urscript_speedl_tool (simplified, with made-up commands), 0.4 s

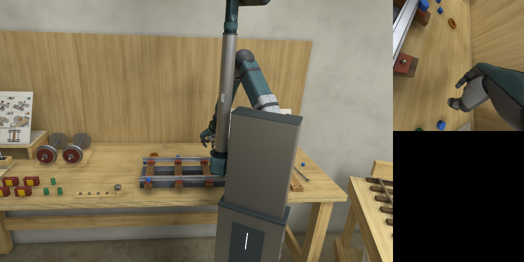R 102 701 1524, 28 94 21, -83 13 55, 17, tips 15 24 124, 15 70 126, 6 44 75. Base. Camera 781, 1 37 93, 100 -4 0

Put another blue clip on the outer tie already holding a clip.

speedl(in_tool([-0.125, -0.096, 0.097, 0.20, 0.21, 0.48]), a=5)
rq_move(209)
set_thumb([0.000, 0.000, 0.000])
set_index([0.000, 0.000, 0.000])
set_middle([0.000, 0.000, 0.000])
set_base([0.000, 0.000, 0.000])
